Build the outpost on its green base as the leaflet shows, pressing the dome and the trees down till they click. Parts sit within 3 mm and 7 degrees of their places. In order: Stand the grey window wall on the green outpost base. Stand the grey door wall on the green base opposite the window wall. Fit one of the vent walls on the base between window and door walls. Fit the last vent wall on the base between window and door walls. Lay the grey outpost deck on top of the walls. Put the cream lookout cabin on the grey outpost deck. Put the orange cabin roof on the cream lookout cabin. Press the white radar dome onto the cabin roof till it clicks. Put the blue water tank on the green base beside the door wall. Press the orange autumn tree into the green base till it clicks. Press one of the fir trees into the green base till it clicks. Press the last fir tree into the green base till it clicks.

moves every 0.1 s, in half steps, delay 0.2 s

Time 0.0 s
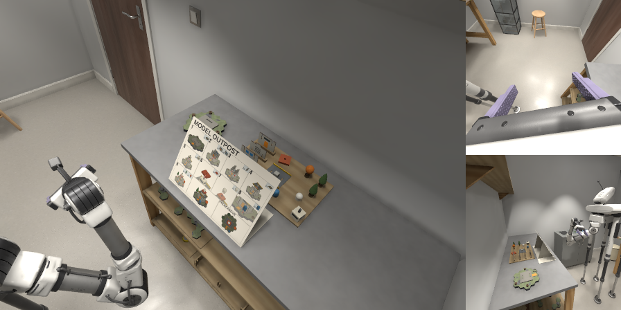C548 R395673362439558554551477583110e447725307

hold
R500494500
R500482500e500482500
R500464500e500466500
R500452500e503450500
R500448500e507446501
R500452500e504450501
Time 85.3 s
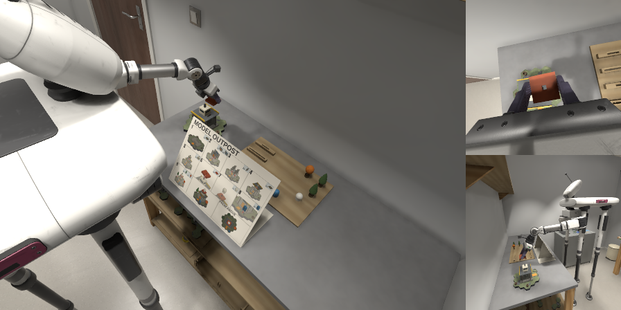C548 R492688503535585539575500433051e401628424

R484530510
R500526500501500501500
R501514499
hold
hold
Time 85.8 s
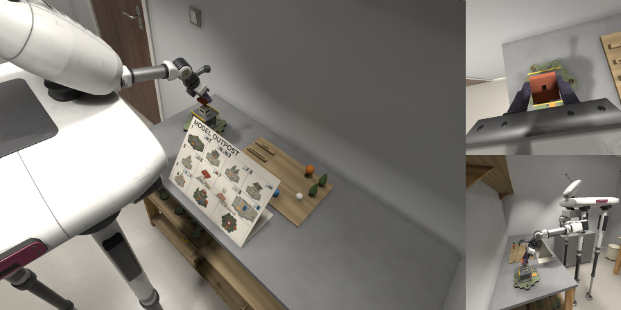C548 R486694506536585539573500431051e398632423

R500500500
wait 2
R503510500
R504520501501502501500
R504526501
R501526501
R500528500
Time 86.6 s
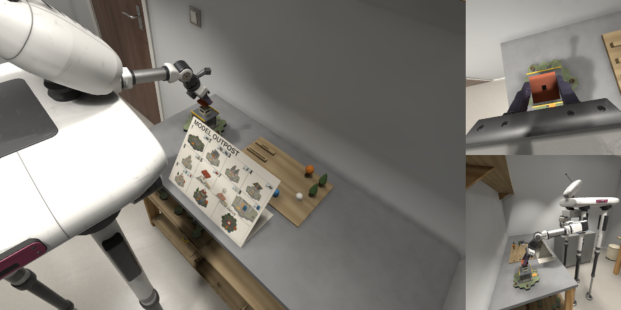C548 R487697506536585539572501431051e399634423

R499526499
R500518500
R500510500
R500504500
R500504500
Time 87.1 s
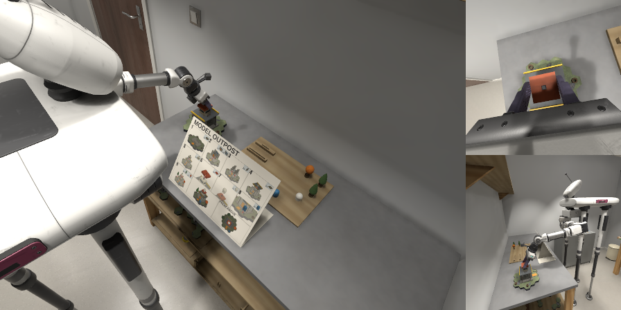C548 R487702506536585539572501431051e399636424

hold
hold
R500502500
hold
hold
R500502500500500500513
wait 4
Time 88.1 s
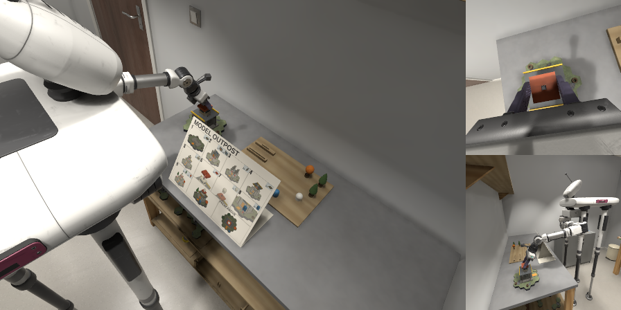C548 R487703506536585539572501431064e399636424

hold
R499486499
R494460494
R501442479500502500495
R523438458500508500500
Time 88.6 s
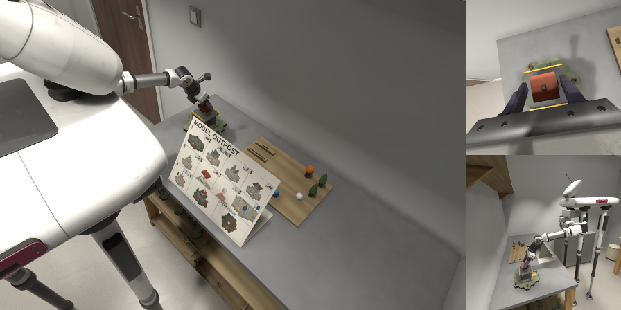C548 R486699506536585539572501431064e398635423

R547456439499514501500
R568480429499520501500
R581500422497522503500
R583506419499522501495
R583506419499522501500
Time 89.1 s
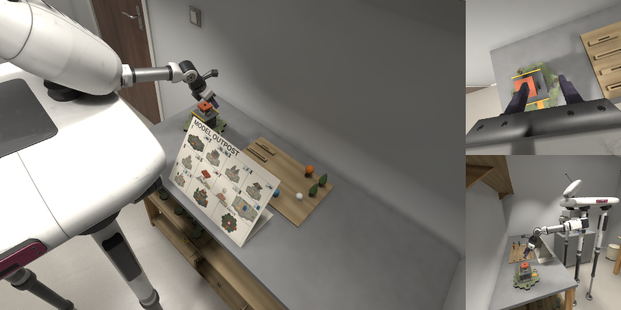C548 R501691488540586532561502421054e400628423

R581508419499524501495
R582510418497524503500
R581512419496522501500
R582512421499522501500
R582514421499522501500
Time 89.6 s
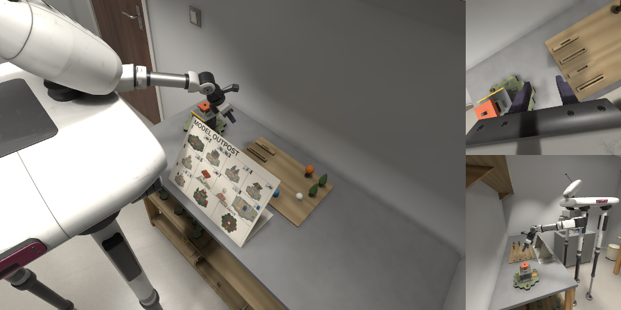C548 R520693469544587523545501411049e409626429

R581516419499522501500
R581516419499522501500
R581516419499522501500
R581516419499522501500
R579518421499522501500
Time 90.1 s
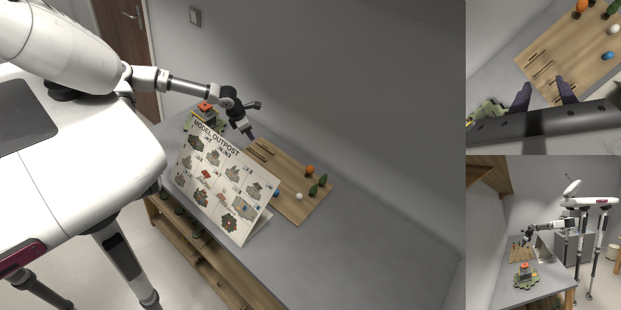C548 R544697446546588513525501403049e425627436

R579518421500522503500
R579520421500522503500
R579522421499522501500
R578524422499522501500
R578524422500522503500
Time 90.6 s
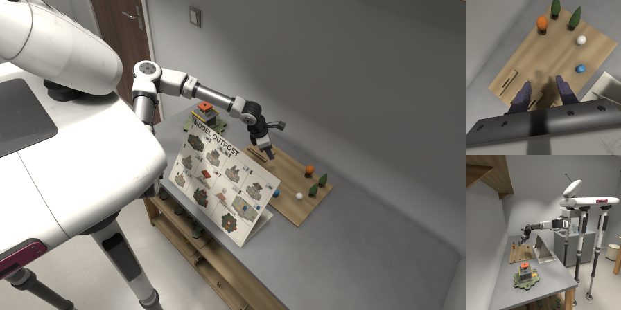C548 R562702428546589504507500400049e448630442

R578524422501522501500
R578526422500522500500
R575530425499520501500
R569536431499520501500
R549540448501514501500
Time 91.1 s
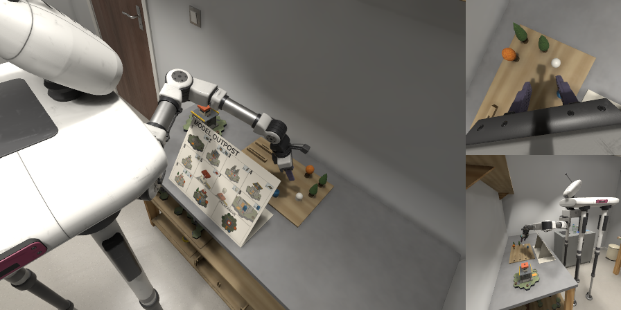C548 R583709408544590495488500401049e473636441

R524544473500508500500
R507536493
R500522503
R499508501
hold
